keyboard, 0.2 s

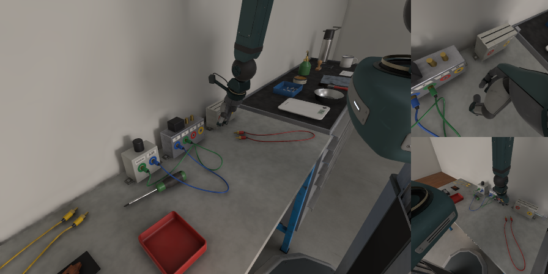R 42 413 702, -39 84 -38, 20 48 85, 10, tips 18 29 107, 18 66 108, 6 43 74. Base. Camera 504, -1 54 84, 100 2 0

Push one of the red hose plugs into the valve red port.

> d28 w14 i7 q9
